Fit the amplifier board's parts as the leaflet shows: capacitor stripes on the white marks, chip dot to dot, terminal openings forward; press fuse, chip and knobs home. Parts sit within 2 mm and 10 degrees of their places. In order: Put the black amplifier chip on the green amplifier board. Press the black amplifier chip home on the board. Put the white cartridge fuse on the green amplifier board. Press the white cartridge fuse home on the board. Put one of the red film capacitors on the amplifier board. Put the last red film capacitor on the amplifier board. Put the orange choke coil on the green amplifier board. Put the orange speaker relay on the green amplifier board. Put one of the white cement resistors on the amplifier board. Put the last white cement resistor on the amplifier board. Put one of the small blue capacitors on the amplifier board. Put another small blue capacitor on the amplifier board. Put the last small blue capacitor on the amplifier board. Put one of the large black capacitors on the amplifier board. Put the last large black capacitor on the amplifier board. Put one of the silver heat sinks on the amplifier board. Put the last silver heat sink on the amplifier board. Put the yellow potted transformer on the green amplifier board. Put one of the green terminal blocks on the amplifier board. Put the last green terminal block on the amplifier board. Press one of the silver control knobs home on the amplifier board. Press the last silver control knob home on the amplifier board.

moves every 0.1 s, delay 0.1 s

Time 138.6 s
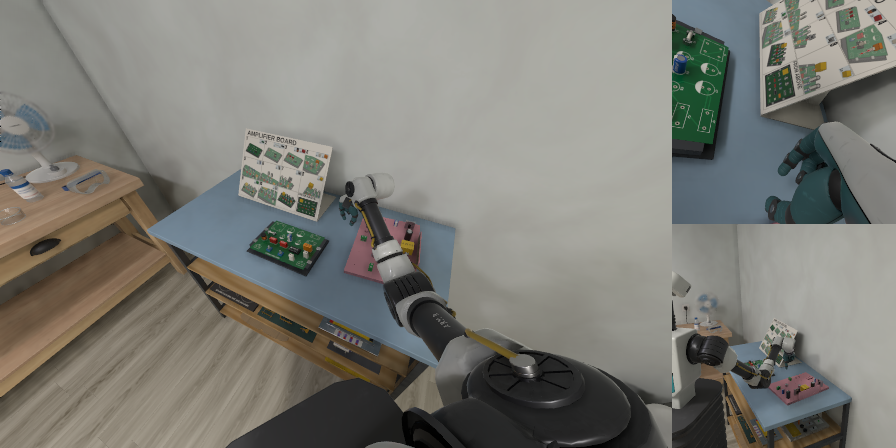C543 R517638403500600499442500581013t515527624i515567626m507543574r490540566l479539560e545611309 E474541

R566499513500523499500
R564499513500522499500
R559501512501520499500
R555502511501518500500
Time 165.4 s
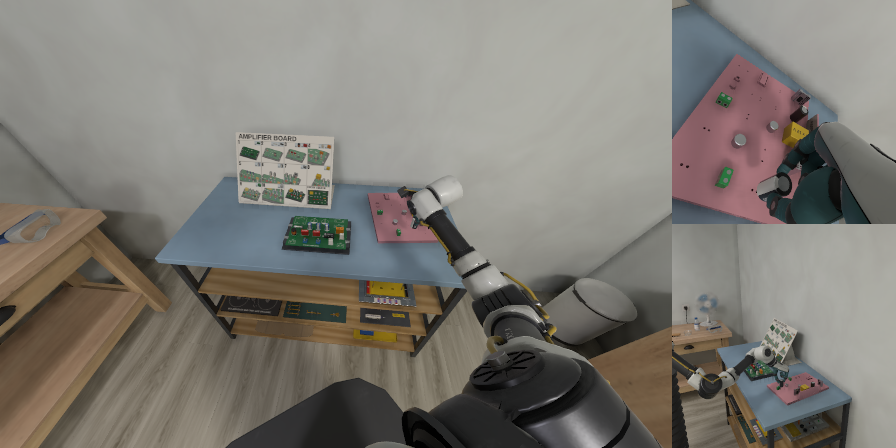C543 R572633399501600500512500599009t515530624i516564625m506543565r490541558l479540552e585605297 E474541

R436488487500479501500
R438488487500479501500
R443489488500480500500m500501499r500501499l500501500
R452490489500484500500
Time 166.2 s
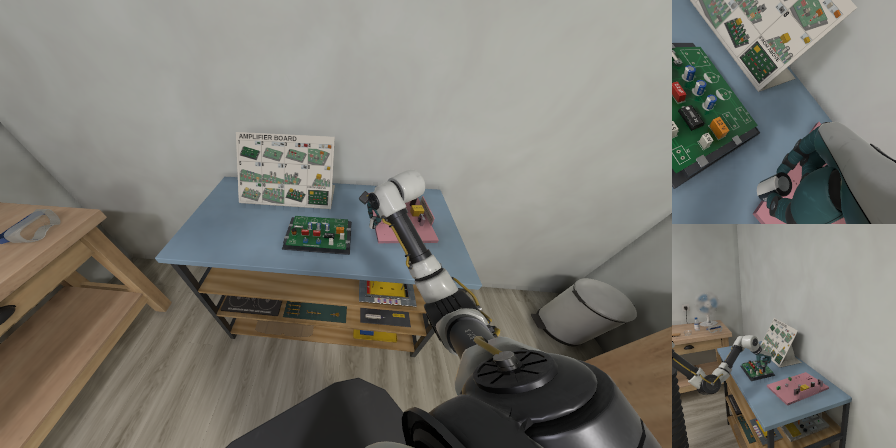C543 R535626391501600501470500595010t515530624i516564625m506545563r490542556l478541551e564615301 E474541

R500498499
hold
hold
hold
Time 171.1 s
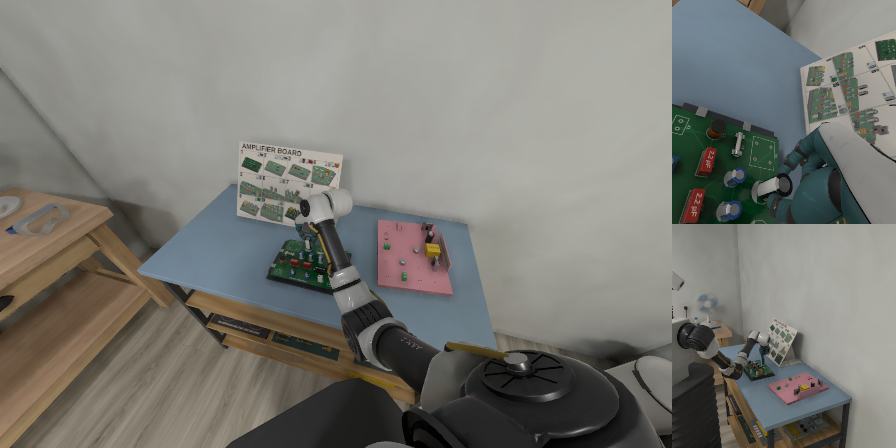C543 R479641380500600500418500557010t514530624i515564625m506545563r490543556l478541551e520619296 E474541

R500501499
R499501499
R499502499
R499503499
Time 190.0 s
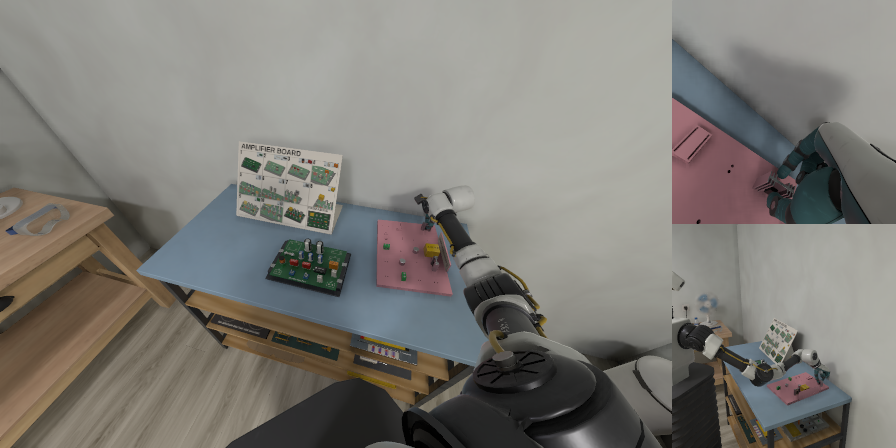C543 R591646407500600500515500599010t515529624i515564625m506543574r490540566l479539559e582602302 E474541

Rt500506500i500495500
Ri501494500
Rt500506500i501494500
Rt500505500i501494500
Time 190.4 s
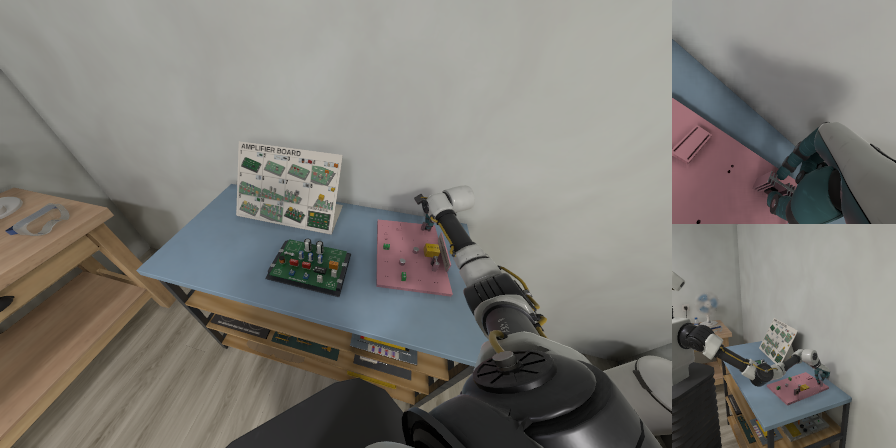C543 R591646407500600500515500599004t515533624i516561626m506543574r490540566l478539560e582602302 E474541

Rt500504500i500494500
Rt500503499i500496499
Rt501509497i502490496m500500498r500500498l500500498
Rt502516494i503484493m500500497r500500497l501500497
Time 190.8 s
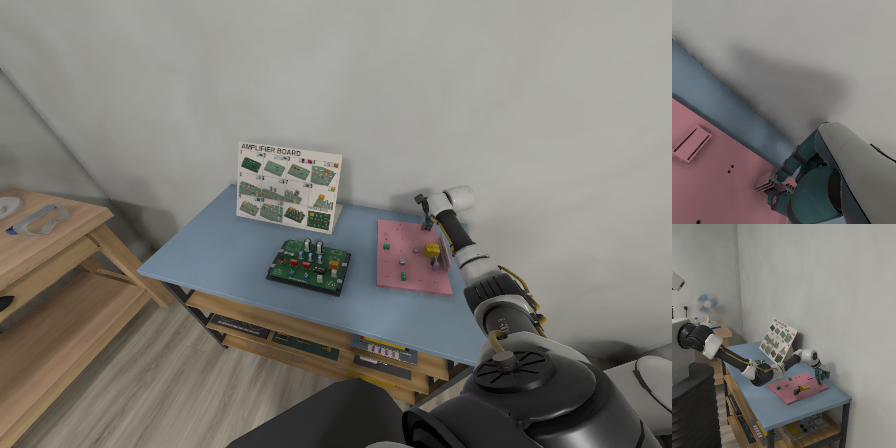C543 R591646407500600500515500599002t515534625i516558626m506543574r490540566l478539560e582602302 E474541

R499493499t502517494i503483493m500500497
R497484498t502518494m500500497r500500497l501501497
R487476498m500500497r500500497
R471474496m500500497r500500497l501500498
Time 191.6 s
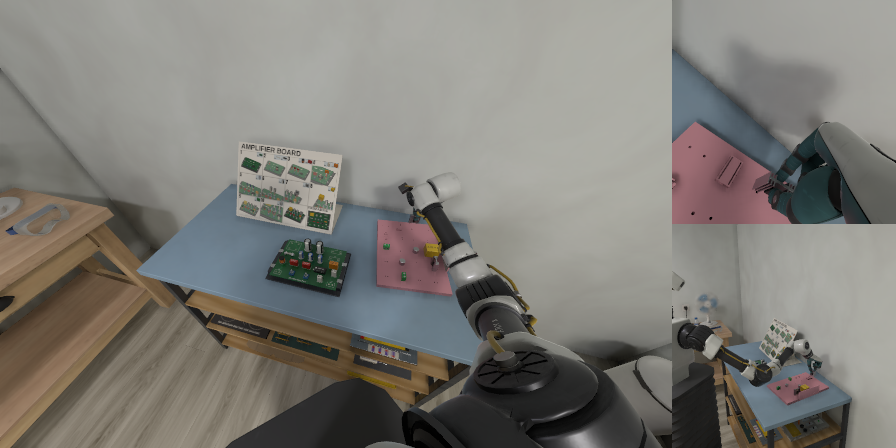C543 R574634406500600500514500599000t515535624i516557625m507544567r491540559l479540554e579604303 E474541

R435482495m500500497l500501498
R438484495r499501499
R447486495
R462489496499499500500m500501498r499501499l500501499
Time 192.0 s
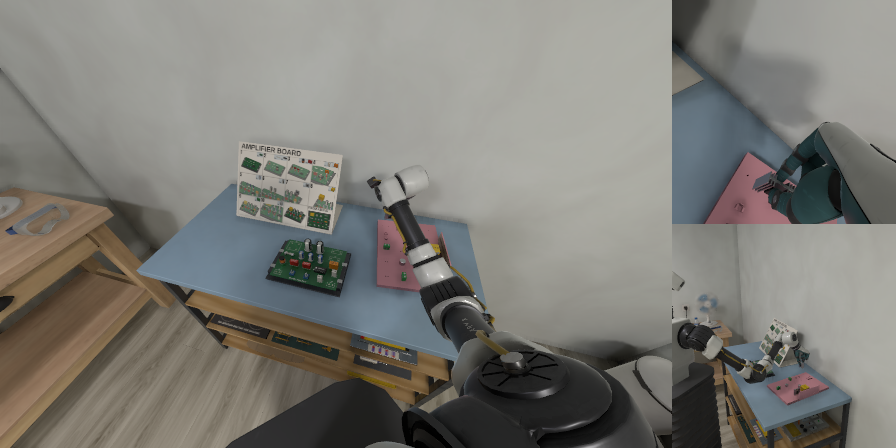C543 R550628404500600500512500599000t515535624i516557625m507544564r490541557l479541552e562610306 E474541

R478493497
R491496498
hold
hold
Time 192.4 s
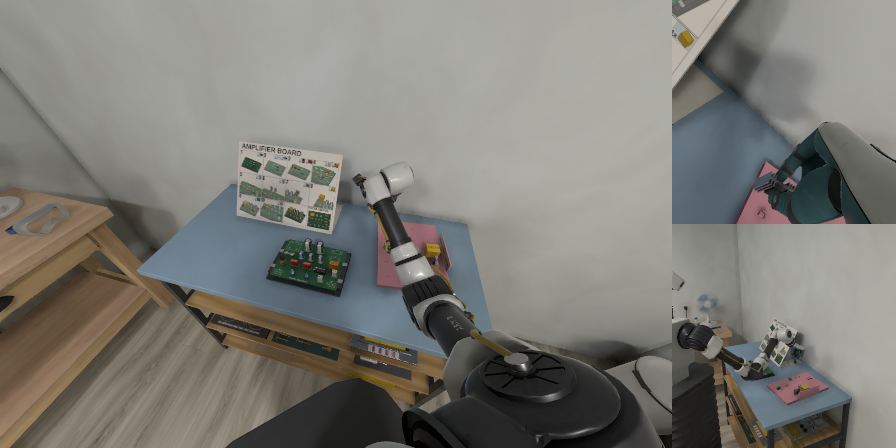C543 R542626404500600499512500599001t515535624i516557625m507545563r490542556l478541551e553612308 E474541

hold
B498503497
B493512488
B486524476
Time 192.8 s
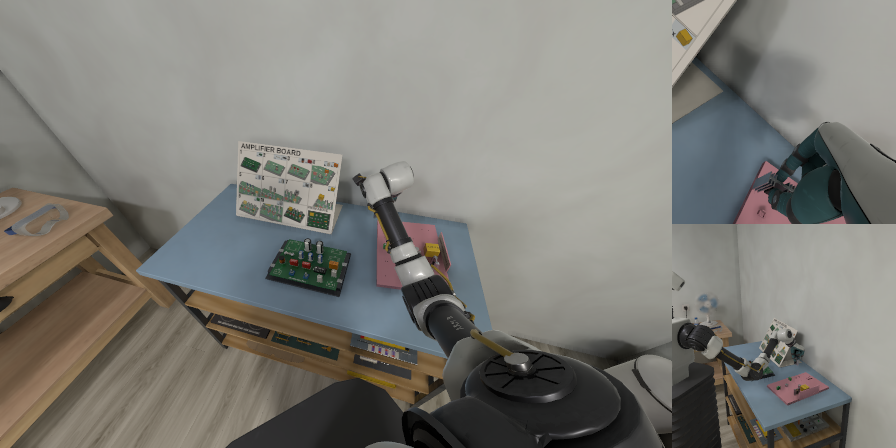C543 R542627403500600499512501599001t515535624i516557625m507545562r490542556l478541551e552612308 E474541

R498495495501500500500 B479535465
R497494494 B476542460
B476542460
B478538463
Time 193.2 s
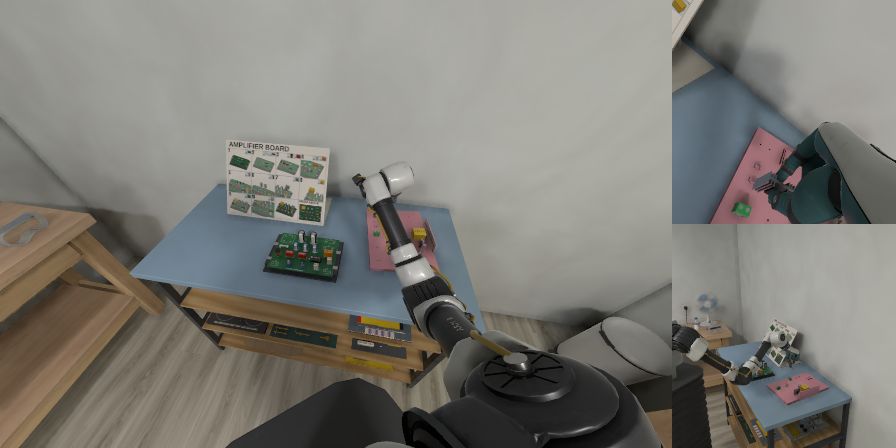C543 R541625403500600500511500599001t515535624i516557625m507545562r490542556l478541551e552612310 E474541

B484527472
B491515485
hold
hold
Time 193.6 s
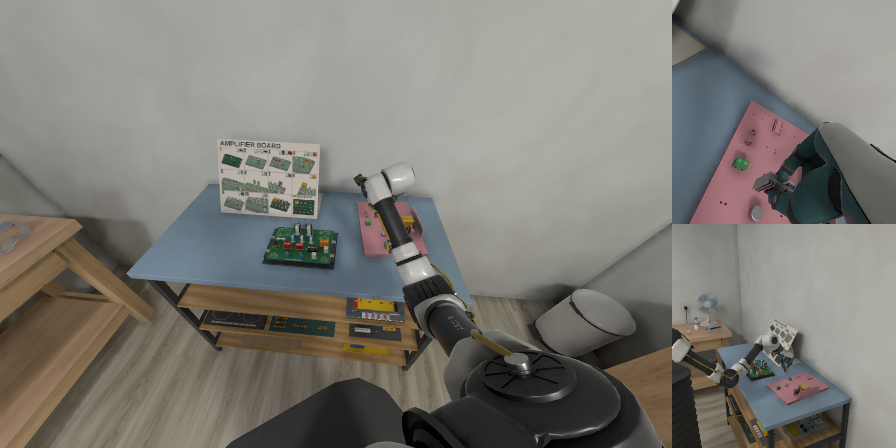C543 R543626405500600500512500599001t515535624i516557625m507545562r490542556l478541551e554612310 E474541

hold
hold
hold
hold
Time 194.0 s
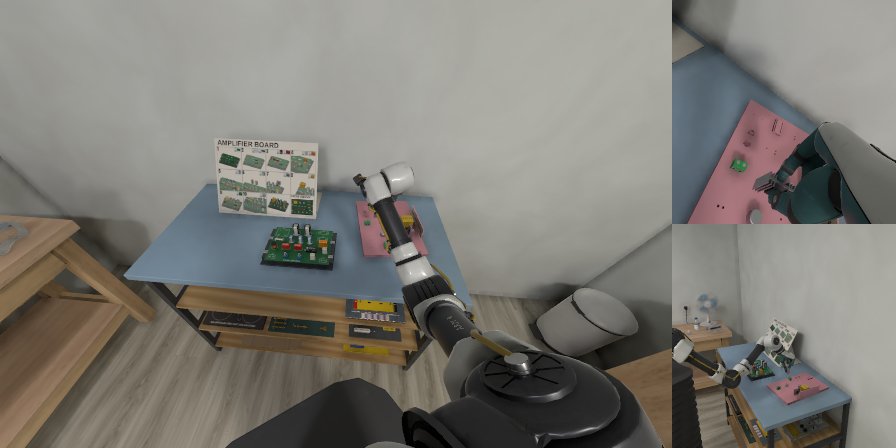C543 R542626403500600500511500599001t515535624i516557625m507545562r490542556l478541551e552612307 E474541

hold
hold
hold
hold
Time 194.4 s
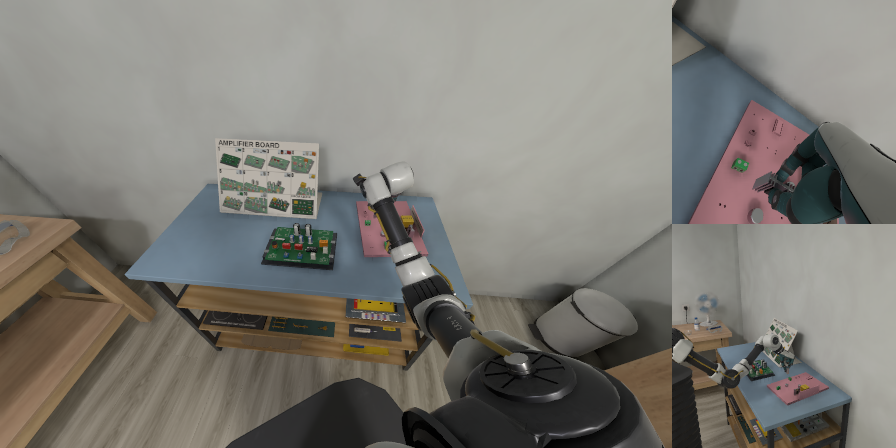C543 R542626404500600500511500599001t515535624i516557625m507545562r490542556l478541551e553612308 E474541

R490499498
R479501497
R462505496500499500500
R450507495
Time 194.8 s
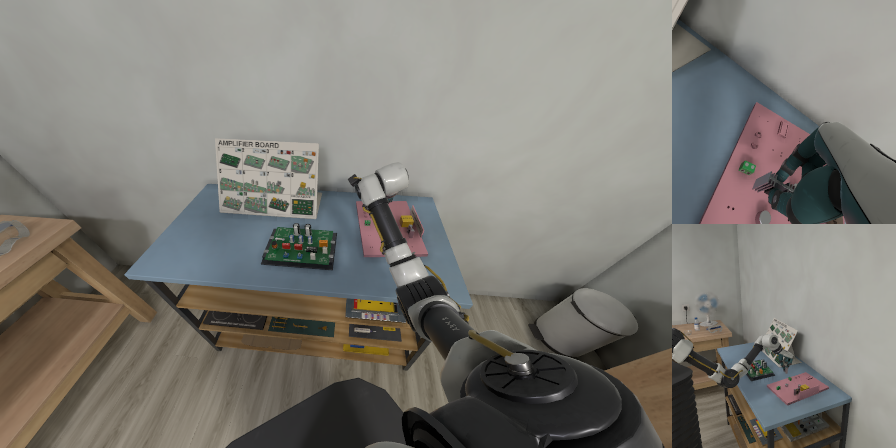C543 R537627403500600500511500599001t515535624i516557625m507545562r490542556l478541551e549612308 E474541

R440509494
R437509494500499500500
R439510494
R442511494501499500500
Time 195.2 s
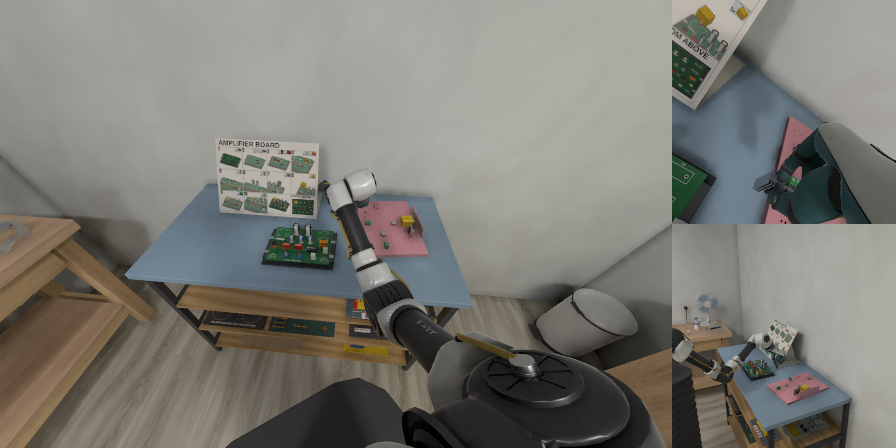C543 R515631402500600499510501599001t515535624i516557625m507545562r490542556l478541551e532614306 E474541

R448513495501499500500
R455514496
R469514497500499500500
R482512497
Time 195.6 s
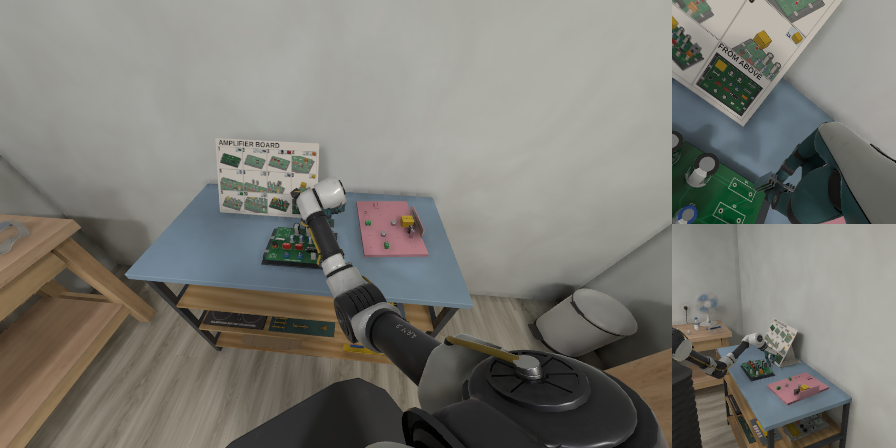C543 R495637400500600500509500600001t515535624i516557625m507545562r490542556l478541551e516613303 E474541

R493508498
R497504498
hold
hold
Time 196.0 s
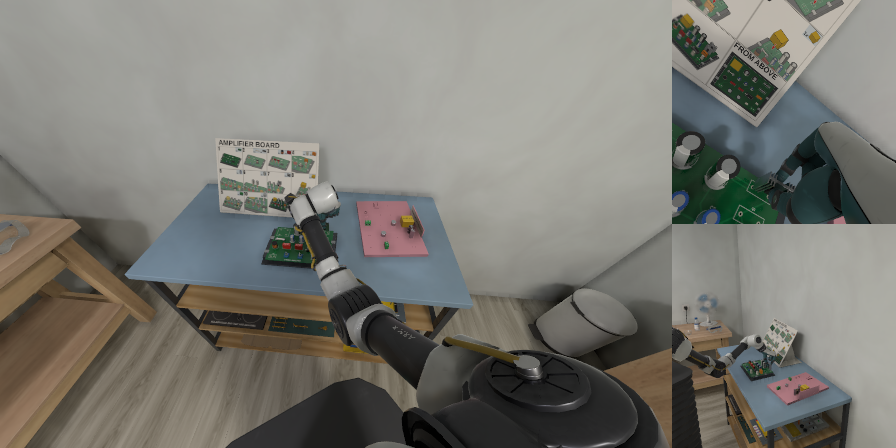C543 R492640400500600500508500600001t515535624i516557625m507545562r490542556l478541551e513612301 E474541

hold
R499499499501502500500
R499500499501504499500
R500501499
R500501499
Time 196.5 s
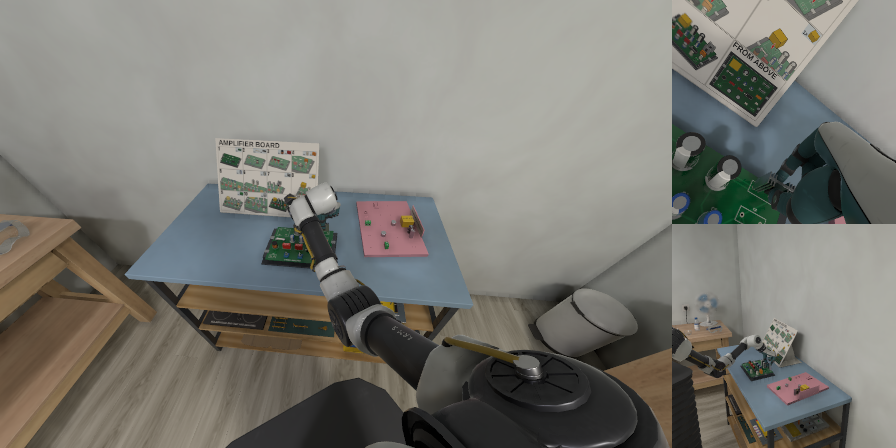C543 R492641400500600500511500599001t515535624i516557625m507545562r490542556l478541551e513613301 E474541

R500502499
R500502499
R500503499
R500504499
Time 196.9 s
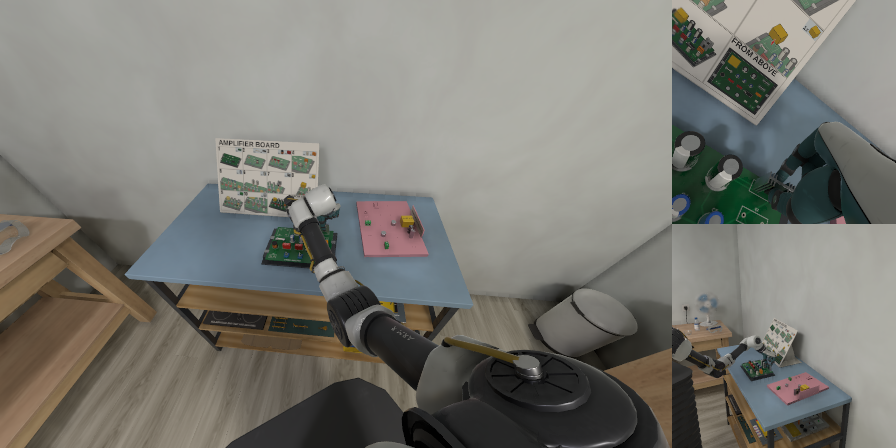C543 R492642400501600501512499599001t515535624i516557625m507545562r490542556l478541551e513613301 E474541

hold
Rt503518493r500501499
hold
hold
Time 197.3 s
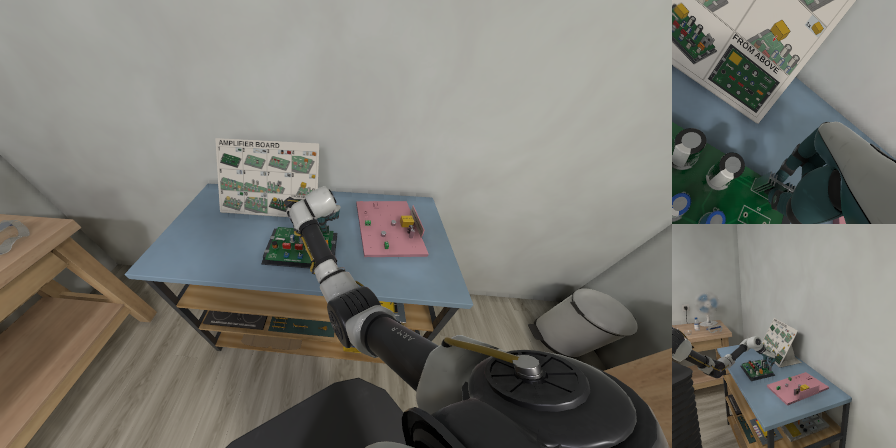C543 R492644400501600501512499599001t515535624i516557625m507545562r490542556l478541551e513613301 E474541

Rt501509497i501492497
R499498498t500500501i500499500
Rt500498500i500502500
Rt500496500i500504500
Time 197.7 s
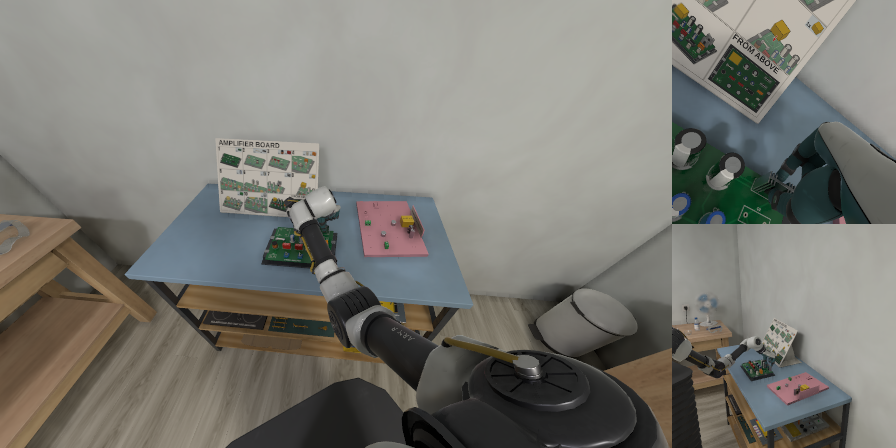C543 R492644400501600501512499599002t515534624i516558626m507545562r490543556l478541551e513613301 E474541

Rt500490499i499510499m500500502r500498502l500499501
Rt500483499i499518499m500497504r500499504l500499503
Rt500487500i499514500m500499507r500497505l501497504
Rm500500506r500499506l501499506
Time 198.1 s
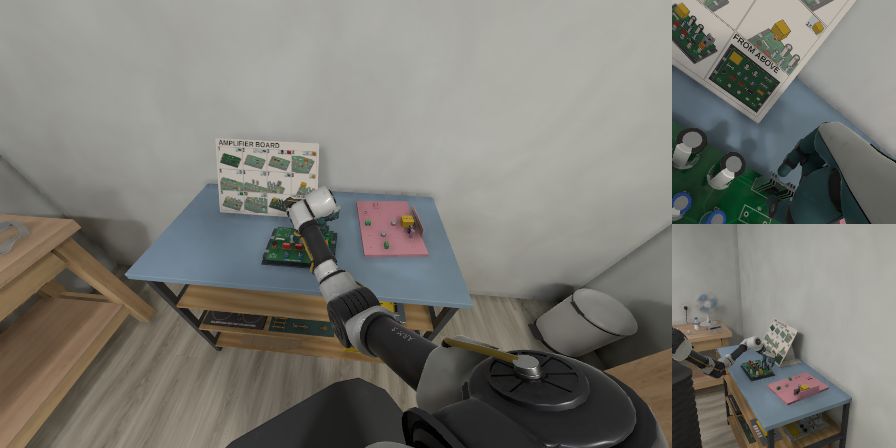C543 R492644400501600500512499599017t515524624i515569625m507544564r490541558l478541552e513613301 E474541

Rm500500506l500500504
Rm500500505r500501503l501500503
Rr500500502l500500502
R500497499r500500502
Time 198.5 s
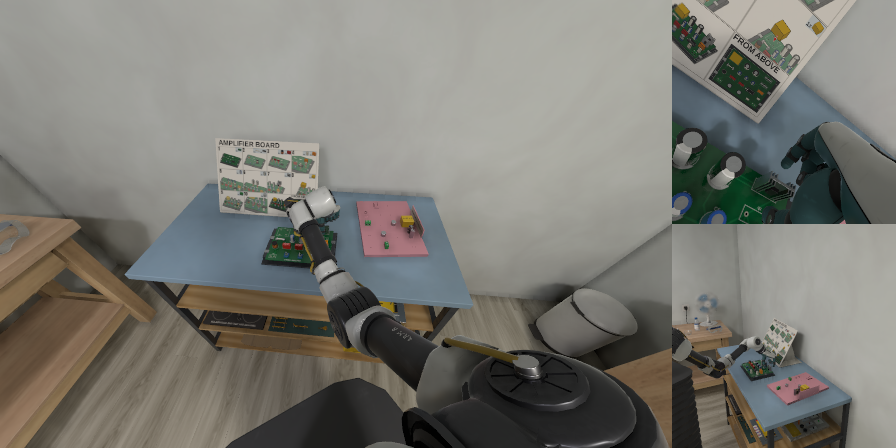C543 R492644400501600501512499599028t514517624i515577625m507543572r490540563l478539557e513613301 E474541

R502492499r500500502l500500501
R506484499
R518479499
R535481499500499500500
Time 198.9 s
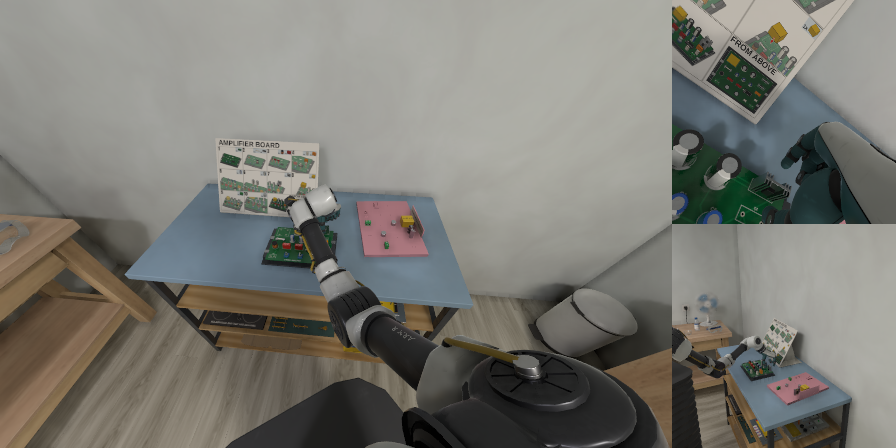C543 R493641400501600501512499599028t515517624i515577625m507543574r490540566l478539559e513613301 E474541

R553486499500497500500
R563490499500496500500
R568494499500496500500
R570496499500496500500
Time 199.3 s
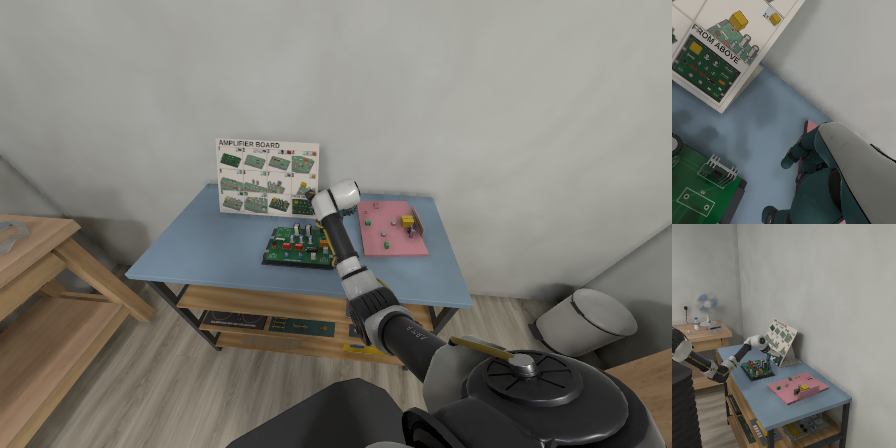C543 R511636400501600501509499600028t515517624i515577625m507543574r490540566l478539559e527616303 E474541

R572498499499496500500
R572498499499496500500
R571498499500496500500
R569498498500496500500
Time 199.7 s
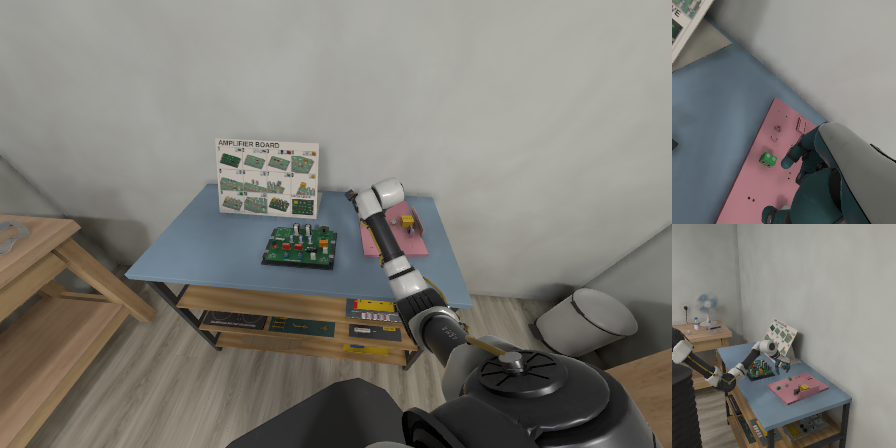C543 R539636400501600500504500600028t515517624i515577625m507543574r490540566l478539559e554616303 E474541

R565499498500496501500
R560500499500497501500
R550503499500498500500
R535506499500499500500
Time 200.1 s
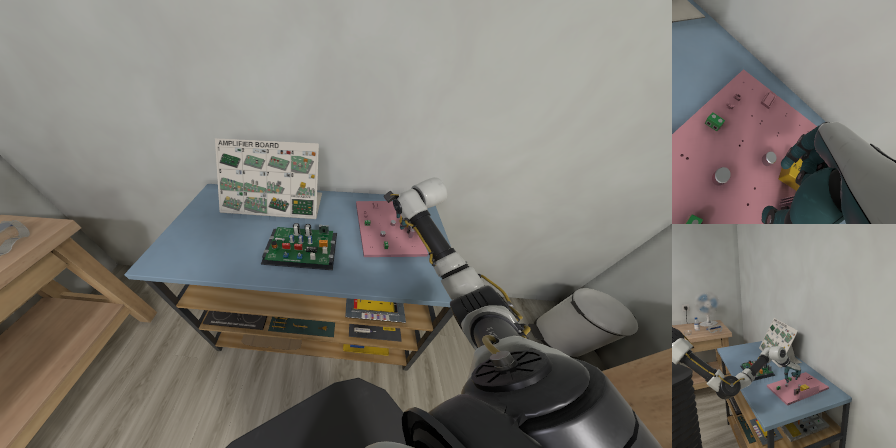C543 R564636401500600500498500600028t515517624i515577625m507543574r490540566l478539559e579608299 E474541

R519506499
hold
R501500499
hold
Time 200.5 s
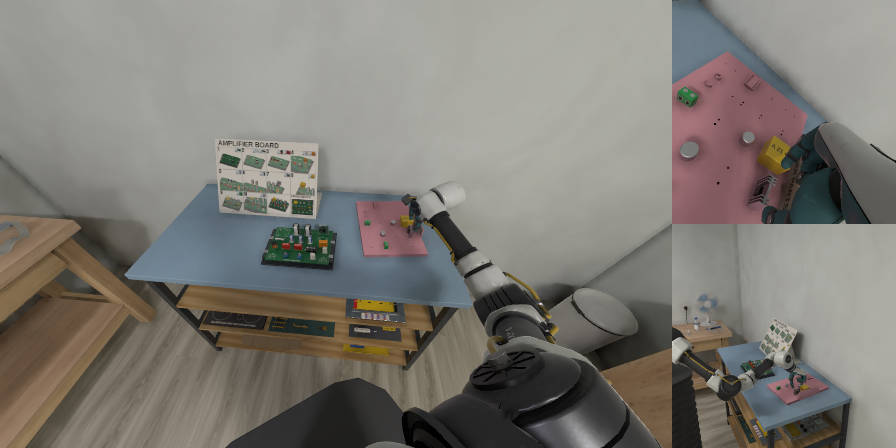C543 R574639401500600500497500600028t515517624i515577625m507543574r490540566l478539559e586604297 E474541

hold
hold
R499502498
R499507498
R499510498
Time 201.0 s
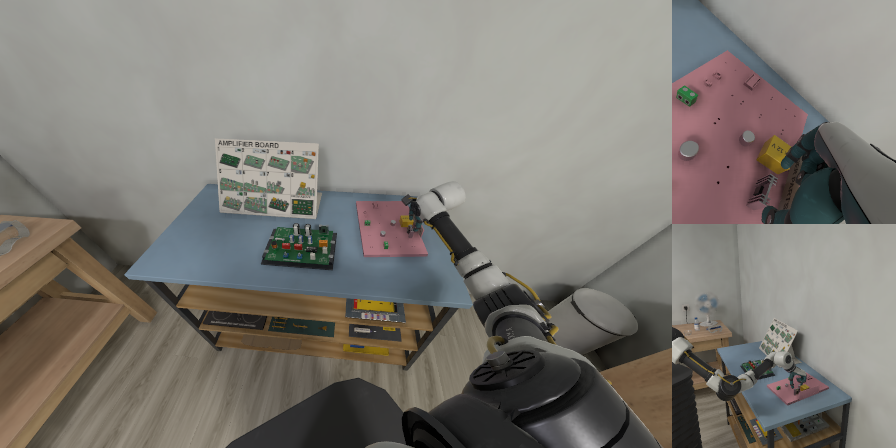C543 R574639401500600500497500600028t515517624i515577625m507543574r490540566l478539559e586604297 E474541

R499510499
R500509499
R500509499
R500505499
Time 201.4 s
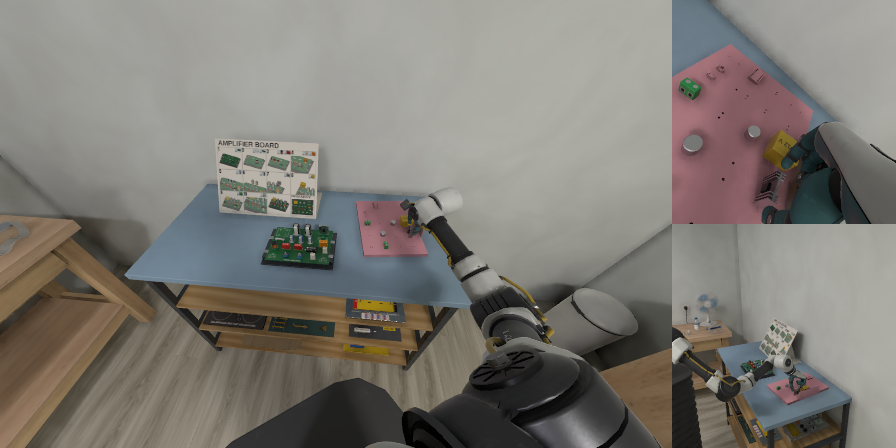C543 R574644400500600500497500600028t515517624i515577625m507543574r490540566l478539559e585606296 E474541

hold
hold
Rt500505500i500495500
hold
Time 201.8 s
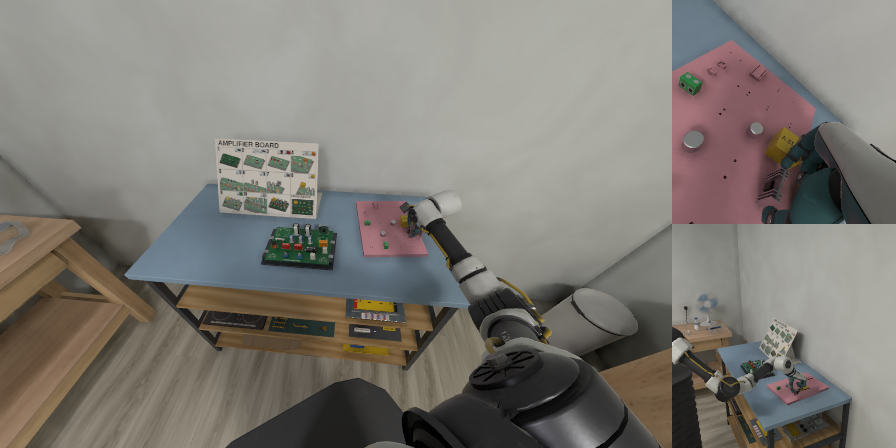C543 R574646401500600500497500600028t515517624i515577625m507543574r490540566l478539559e584607296 E474541

Rt500505500i500495500
Rt500504500i500495500
Rt500504500i500495500
Rt500504500i500494500
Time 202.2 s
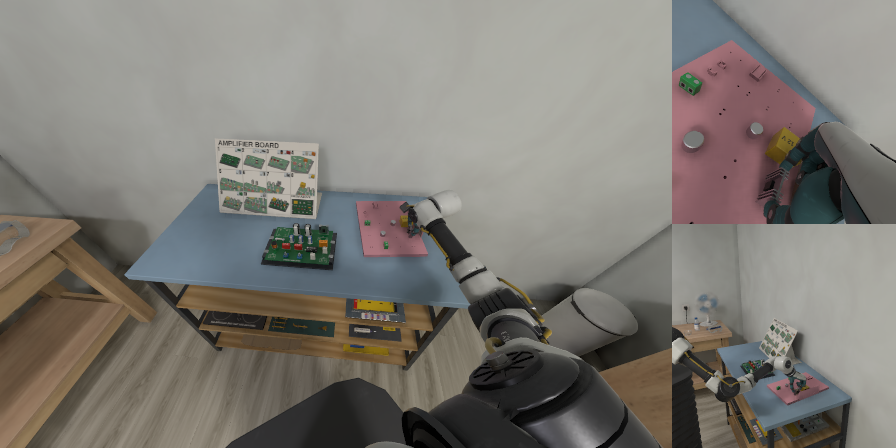C543 R574646401500600500497500600019t515523624i515570626m507543574r490540566l478539559e584607296 E474541

Rt501505499i501494499r500500499
Rt501511498i502488497m500500497r500500497l501501498
R499497499t502517496i503483495
R498487498m500500497r500500497l501500497
R496476498500498500500t501519495i502483495m500500497r500500497l500500498
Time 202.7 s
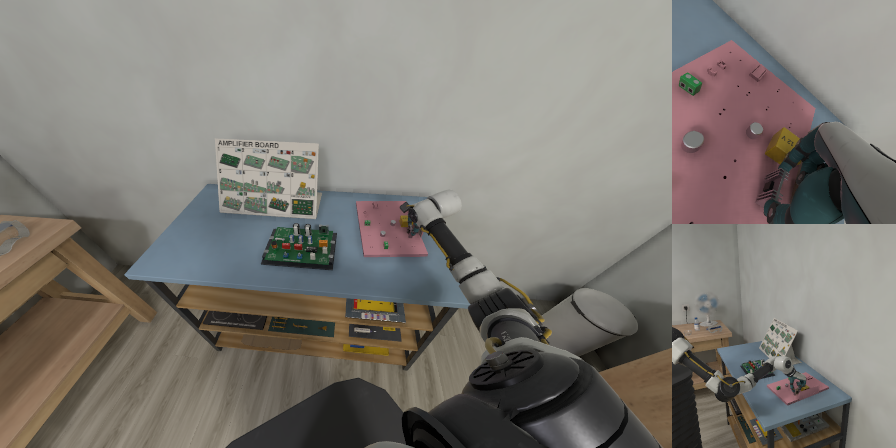C543 R574645401500600500497500600017t515523624i516568625m507543571r490540563l479540557e584607296 E474541

R486465498500491500500m500500497l500500498
R473462497500482500500m500500497r500500497l500500498
R457467495500475500500
R444476493500471500500m500500497r500501497l500501498
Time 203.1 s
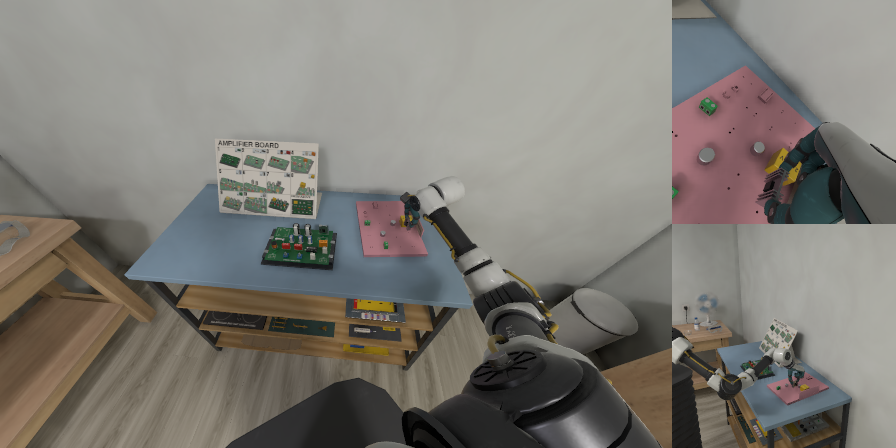C543 R567633400500600500482500598017t515524624i515568625m507543568r490540560l479540554e586603298 E474541

R435486493500469500500
R429491493500466500500m500500497r500501498l500501498
R426495492500465500500
R424498491500464501500
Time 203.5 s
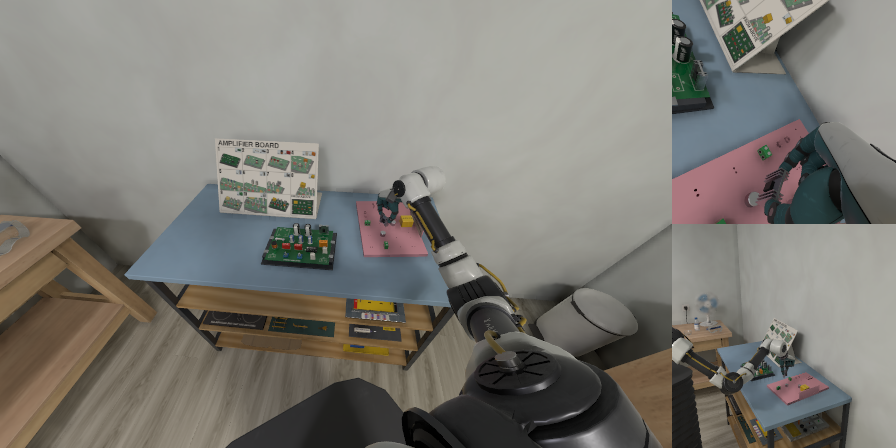C543 R542628397500600500443500582017t515524624i515568625m507543564r490541558l478541552e575606304 E474541

R425499491500465501500t502518495m500501499r500501499l500501499
R426499492500465500500
R430502492500467500500
R434507492500468500500m500501499r499501499
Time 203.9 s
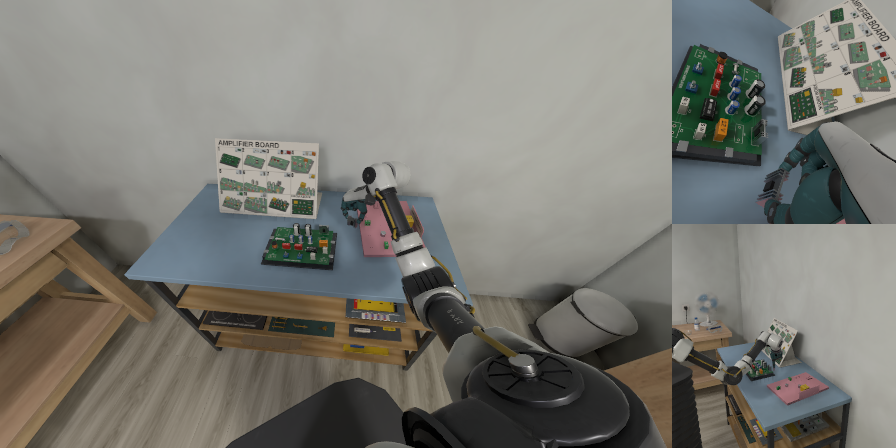C543 R514629394500600500412500547017t515524624i515568625m507544563r490542557l478542551e552608311 E474541

R444514493500472500500
R455519494500476500500
R472522496500485500500
R486520497501492500500
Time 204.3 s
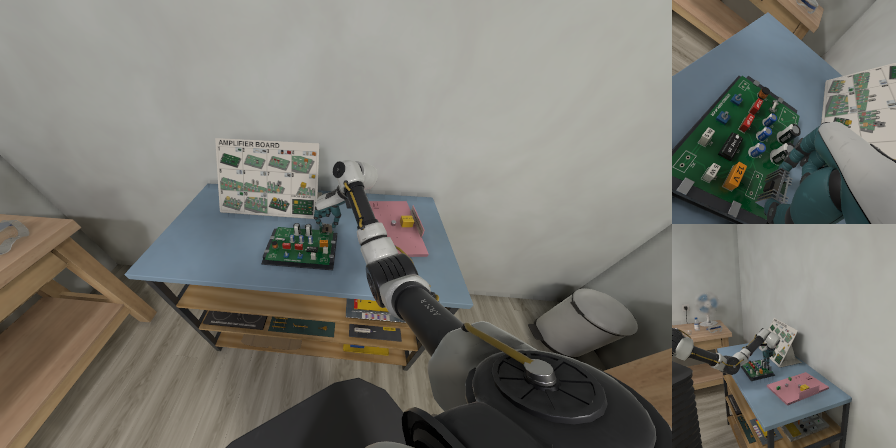C543 R494635392500600499401500512018t515524624i515568625m507545562r490543556l478542551e533603316 E474541

R496513498
R499506498
hold
hold
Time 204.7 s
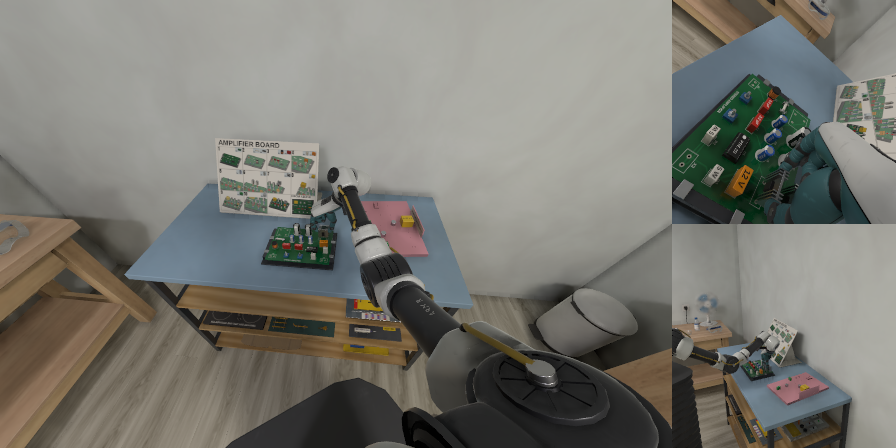C543 R491641392500600500400500508018t515524624i515568625m507545562r490543556l478542551e529603316 E474541

R499498499500500500500
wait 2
R500498499
R500498499499500500500
R500499499
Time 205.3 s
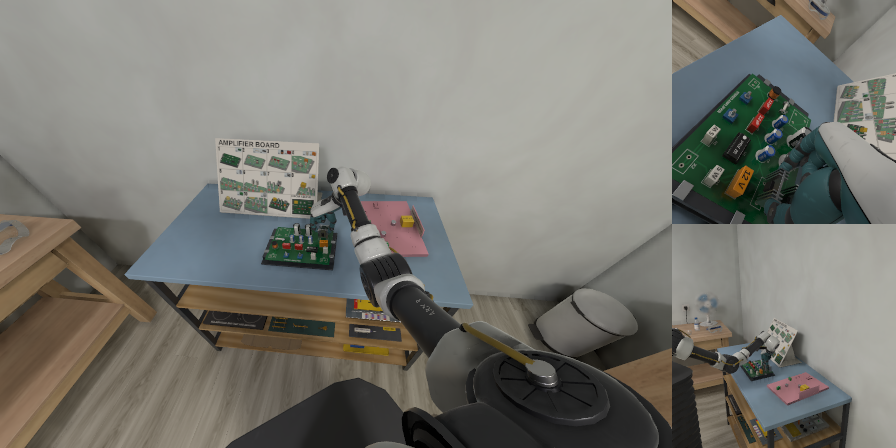C543 R491641392500600500400500508018t515524624i515568625m507545562r490543556l478542551e529603316 E474541

R500500499
R500502499
R500503498
R499503498
